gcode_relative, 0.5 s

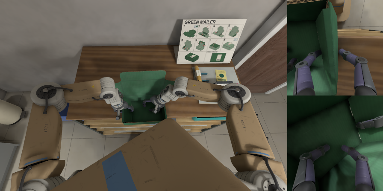R 396 -18 26, -2 47 -88, 48 78 40, 31, tips 0 -23 145, 0 25 146. L 376 133 26, 0 -11 -99, -3 99 -11, 46, tips 0 18 146, 0 -45 147. Base. Camera 118 21 810, 42 -2 -91, -3 -100 0

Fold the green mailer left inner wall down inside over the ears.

T1 G91 G1 X0.0 Y0.0 Z0.0 A0.0 B0.0 C0.0 S55.1
T2 G91 G1 X0.0 Y3.9 Z0.4 A0.0 B-0.2 C0.0 S27.5
T2 M100 (thumb) 0.0 -7.8 0.0
T2 M100 (index) 0.0 -4.7 -0.8
